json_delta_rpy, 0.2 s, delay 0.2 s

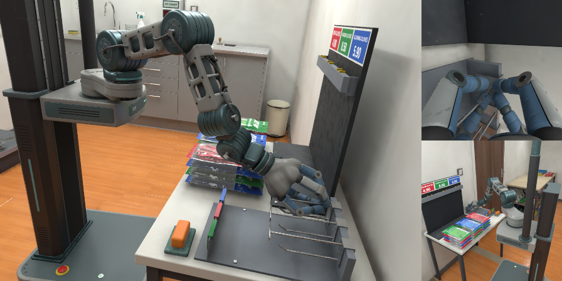R 755 -324 80, 88 -10 -47, 26 -73 63, 17, tips 0 -20 155, 15 0 154, 0 16 154, -15 0 154. Base. Camera 525 -979 489, -8 92 -38, 99 11 7

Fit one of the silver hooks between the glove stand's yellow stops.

{"arm": {"grip": 0.12, "thumb": {"thumb_x": 0.0, "thumb_y": 4.6, "thumb_z": 0.2}, "index": {"index_x": -5.9, "index_y": 0.0, "index_z": 0.3}, "middle": {"middle_x": 0.0, "middle_y": -5.6, "middle_z": 0.0}, "ring": {"ring_x": 6.6, "ring_y": 0.0, "ring_z": -0.6}}}
